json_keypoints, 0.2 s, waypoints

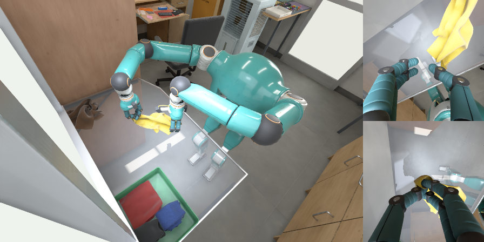R 531 -271 887, -17 4 -98, -98 -7 17, 0, tips 0 0 143, 12 4 146, -12 -6 144. L 457 -82 949, -2 -5 -100, -61 -79 5, 20, tips 0 19 145, 12 -18 146, -12 -18 146. Base. Camera 814 227 1574, -50 -38 -78, -71 69 12
{"right": {"points": [551.5, -275.9, 1004.9, 540.7, -270.7, 885.0, 521.1, -272.0, 888.4], "thumb": [0.0, 0.1, 143.4], "index": [11.5, 3.8, 146.2], "middle": [-11.5, -5.9, 143.5]}, "left": {"points": [458.9, -76.4, 1068.5, 444.2, -98.4, 949.7, 468.8, -66.4, 947.6], "thumb": [0.0, 19.2, 145.3], "index": [11.5, -18.2, 146.2], "middle": [-11.5, -18.5, 146.3]}, "base": [0.0, 0.0, 0.000]}

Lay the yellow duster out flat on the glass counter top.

{"right": {"points": [551.5, -276.0, 1004.8, 540.8, -270.8, 885.0, 521.1, -272.2, 888.4], "thumb": [0.0, 18.8, 131.4], "index": [11.5, -14.2, 137.4], "middle": [-11.5, -16.2, 137.4]}, "left": {"points": [453.8, -86.7, 1061.5, 436.9, -105.3, 942.4, 466.4, -77.4, 940.8], "thumb": [0.0, 20.0, 145.0], "index": [11.5, -18.9, 146.2]}}
